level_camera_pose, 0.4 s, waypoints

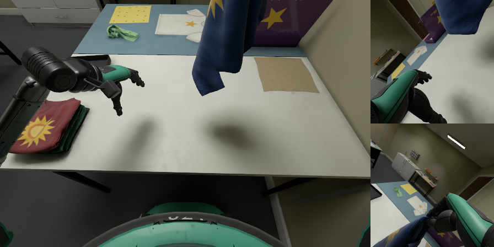R 107 -72 350, -12 93 36, -26 -38 89, 0, tips 15 38 125, 21 51 126, 2 47 126, -13 47 122, -28 49 109. L -168 363 329, 4 100 8, -41 9 -91, 96, tips 15 13 123, 21 -106 124, 4 -106 126, -13 -107 121, -28 -104 103. Base. Head 0 51. Camera 1298, 0 84 54, 100 0 0
R527482338488593536474462589000t500500500i500500500m500500500r500500500l500500500 L458591332504600508459509409096t500500500i500500500m500500500r500500500l500500500 B500500500 E500500

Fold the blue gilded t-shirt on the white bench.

R532487328496595530492470595000t504534484i497480491m502491495r500501500 Li500499500l500498499
